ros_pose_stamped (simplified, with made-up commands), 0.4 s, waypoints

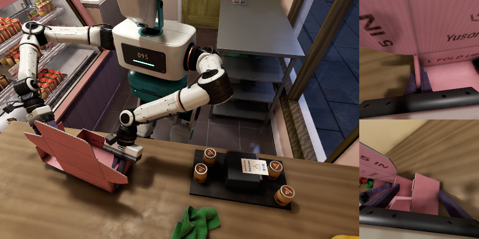R 562 -178 74, 40 57 -72, 3 -79 -61, 127. L 570 94 35, 59 -5 -81, 4 -100 9, 9. Base. Camera 811 452 767, -63 -27 -73, -40 91 1
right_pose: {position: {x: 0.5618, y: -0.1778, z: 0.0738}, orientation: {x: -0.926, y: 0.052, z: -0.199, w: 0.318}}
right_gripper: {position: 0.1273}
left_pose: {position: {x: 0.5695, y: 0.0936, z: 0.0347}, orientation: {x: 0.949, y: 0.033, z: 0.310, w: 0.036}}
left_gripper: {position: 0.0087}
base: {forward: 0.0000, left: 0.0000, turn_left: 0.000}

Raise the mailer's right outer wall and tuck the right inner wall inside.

right_pose: {position: {x: 0.5604, y: -0.1391, z: 0.1193}, orientation: {x: -0.924, y: 0.054, z: -0.200, w: 0.320}}
right_gripper: {position: 0.1278}
left_pose: {position: {x: 0.5699, y: 0.0910, z: 0.0347}, orientation: {x: 0.950, y: 0.018, z: 0.312, w: -0.003}}
left_gripper: {position: 0.0000}
base: {forward: 0.0001, left: -0.0001, turn_left: 0.000}
